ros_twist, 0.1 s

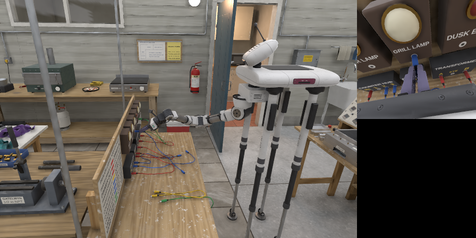R 933 -27 234, 85 -2 -53, -3 -100 -2, 6. Base. Camera 806 1383 889, -9 -92 -37, -100 9 1

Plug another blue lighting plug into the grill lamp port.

twist: {linear: {x: -0.005, y: 0.001, z: 0.005}, angular: {x: 0.00, y: 0.00, z: 0.00}}
gripper: {position: 0.032}
cmd_vel: {linear: {x: 0.000, y: 0.000}, angular: {z: 0.00}}
